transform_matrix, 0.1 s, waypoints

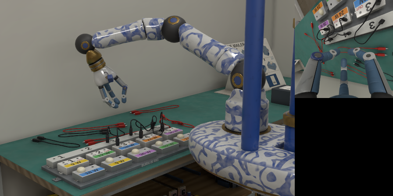R 525 161 161, -24 -38 -89, 73 54 -42, 24, tips 0 -20 147, 17 10 147, -17 10 147. Base. Camera -801 1241 599, 71 -66 -24, -68 -73 -2
matrix: -0.645 0.727 -0.235 0.525 0.748 0.540 -0.385 0.161 -0.152 -0.425 -0.892 0.161; gripper: 0.024; thumb: 0.000 -0.020 0.147; index: 0.017 0.010 0.147; middle: -0.017 0.010 0.147
base: 0.000 0.000 0.000

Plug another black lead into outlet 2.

matrix: -0.637 0.734 -0.235 0.525 0.756 0.535 -0.377 0.162 -0.151 -0.418 -0.896 0.160; thumb: 0.000 -0.021 0.147; index: 0.018 0.010 0.146; middle: -0.017 0.010 0.146
base: 0.032 0.058 0.002
